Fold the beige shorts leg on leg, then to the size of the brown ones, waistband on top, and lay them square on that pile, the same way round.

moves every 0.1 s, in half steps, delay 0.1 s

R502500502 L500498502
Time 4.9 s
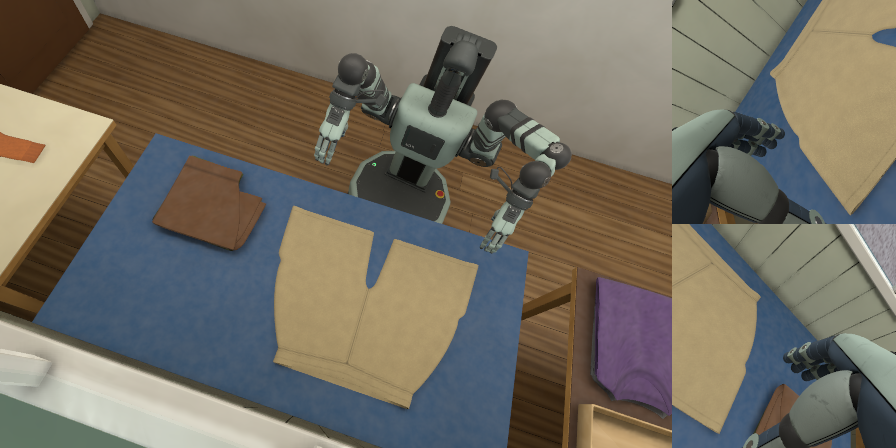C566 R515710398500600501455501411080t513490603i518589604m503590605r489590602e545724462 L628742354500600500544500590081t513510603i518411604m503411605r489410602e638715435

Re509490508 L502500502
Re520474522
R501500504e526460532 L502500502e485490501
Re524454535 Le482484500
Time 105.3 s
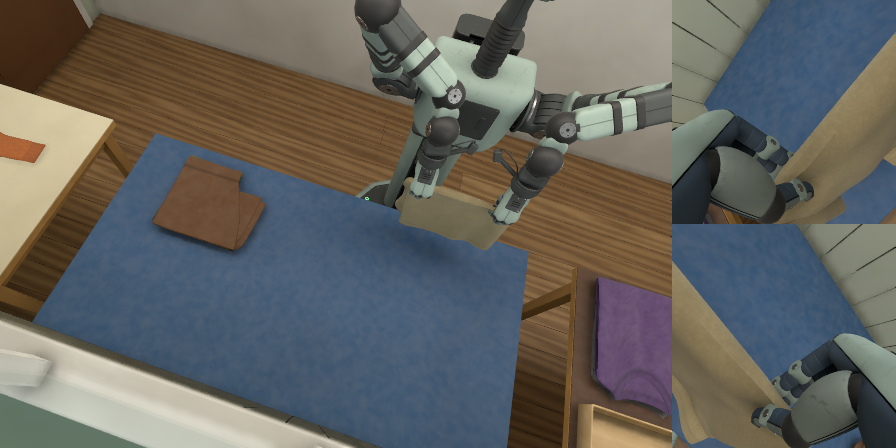C566 R572714370511594533475535409003t514522604i518538604m504538605r489540603e532626422 L618714355511594532534466588003t513476604i518460605m504460605r489461603e682632378

hold
hold
hold
hold
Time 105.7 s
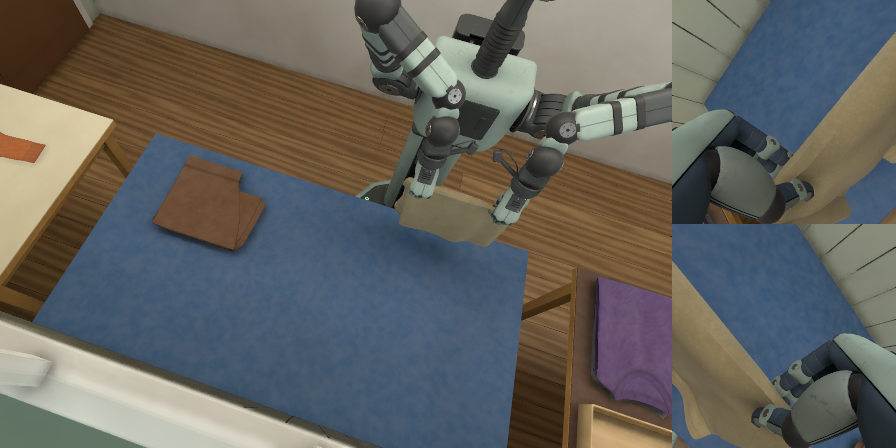C566 R572714370511594533475535409003t514522604i518538604m504538605r489540603e532626422 L618714355511594532534466588003t513476604i518460605m504460605r489461603e682632378

hold
hold
hold
hold
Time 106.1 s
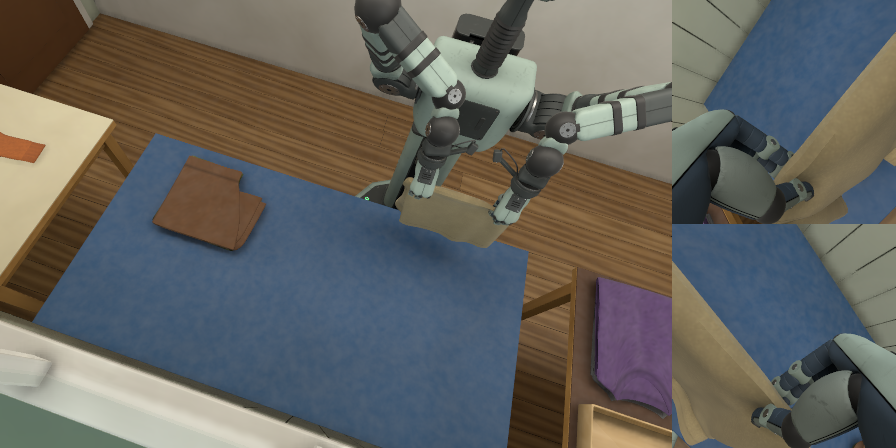C566 R572714370511594533475535409003t514522604i518538604m504538605r489540603e532626422 L618714355511594532534466588003t513476604i518460605m504460605r489461603e682632378

hold
hold
hold
hold
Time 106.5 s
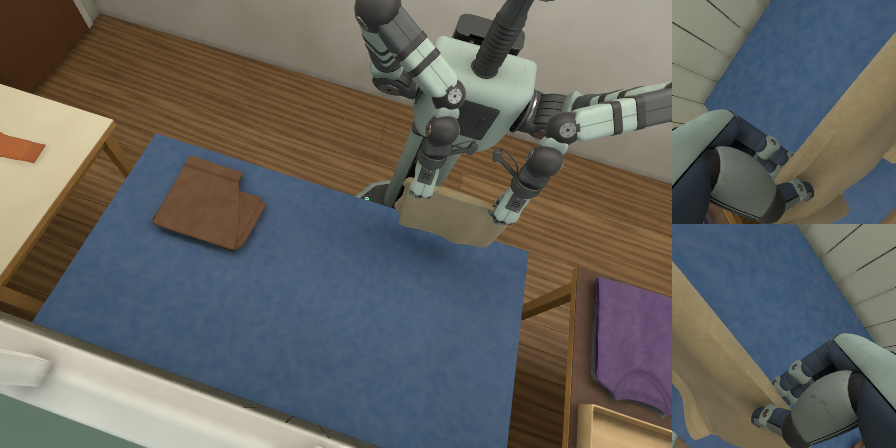C566 R572714370511594533475535409003t514522604i518538604m504538605r489540603e532626422 L618714355511594532534466588003t513476604i518460605m504460605r489461603e682632378

hold
hold
hold
hold
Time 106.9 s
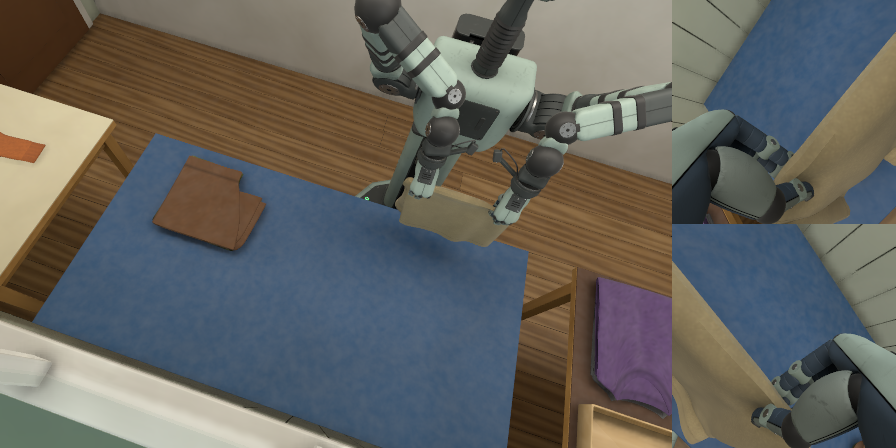C566 R572714370511594533475535409003t514522604i518538604m504538605r489540603e532626422 L618714355511594532534466588003t513476604i518460605m504460605r489461603e682632378

hold
hold
hold
hold
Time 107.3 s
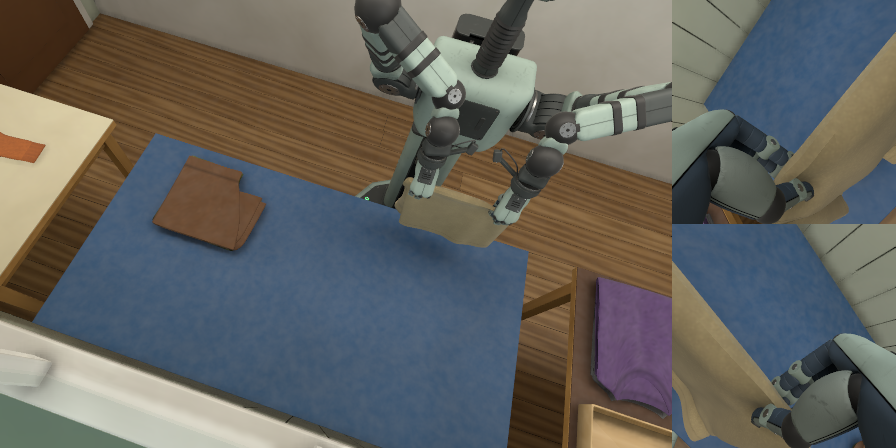C566 R572714370511594533475535409003t514522604i518538604m504538605r489540603e532626422 L618714355511594532534466588003t513476604i518460605m504460605r489461603e682632378

hold
hold
hold
hold
